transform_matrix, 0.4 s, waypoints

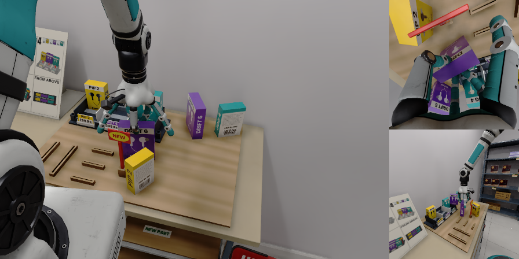R 554 -42 136, 0 0 -100, 100 8 0, 30, tips 0 -24 146, 95 -31 142, 11 20 145, -11 20 145, -96 -31 142. Base. Camera -67 -183 637, 78 -3 -63, 3 -100 9
matrix: -0.078 0.997 -0.002 0.554 0.997 0.078 -0.004 -0.042 -0.004 -0.002 -1.000 0.136; gripper: 0.030; thumb: 0.000 -0.024 0.146; index: 0.095 -0.031 0.142; middle: 0.011 0.020 0.145; ring: -0.011 0.020 0.145; little: -0.096 -0.031 0.142
base: 0.000 0.000 0.000

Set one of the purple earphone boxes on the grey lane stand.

matrix: -0.040 0.999 -0.001 0.587 0.999 0.040 -0.005 -0.027 -0.005 -0.001 -1.000 0.196; gripper: 0.015; thumb: 0.000 0.008 0.124; index: 0.089 -0.029 0.145; middle: 0.003 -0.006 0.130; ring: -0.003 -0.005 0.130; little: -0.092 -0.030 0.144
